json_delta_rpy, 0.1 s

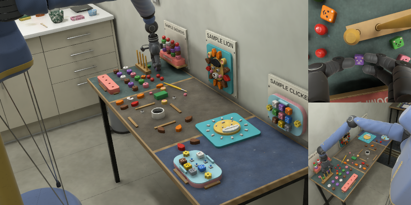R 908 -205 819, 3 -1 -100, 60 80 1, 17, tips 0 -22 159, 15 18 160, -15 18 160. Base. Camera -620 -1880 1735, 59 67 -45, 71 -70 -11

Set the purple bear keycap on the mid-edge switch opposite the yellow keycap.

{"arm": {"position": {"x": -1.6, "y": -0.9, "z": 11.8}, "rotation": {"roll": 0.0, "pitch": 0.2, "yaw": -0.3}, "grip": 0.02}}
